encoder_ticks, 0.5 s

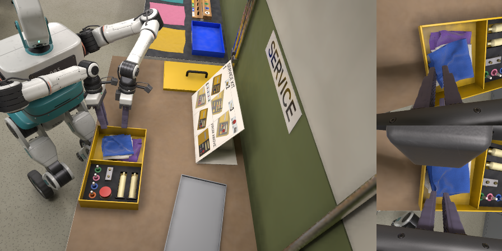R joints 121 2 -99 106 -79 82 -119, 375 45 108, 31 -7 -95, 61 -75 25, 14. L joints 125 41 -113 113 -67 66 108, 431 109 109, 12 -24 -96, 66 -71 26, 14. Torso joints 239. Base. Camera 1079 -418 1131, -34 54 -77, 75 65 13
3424,2067,923,3252,1150,2984,693,14,3466,2516,759,3335,1289,2798,3273,14,239,0,0,2048

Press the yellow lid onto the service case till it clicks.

3406,2163,989,3214,1224,2984,568,14,3482,2421,786,3164,1396,2978,3194,14,238,0,0,2048
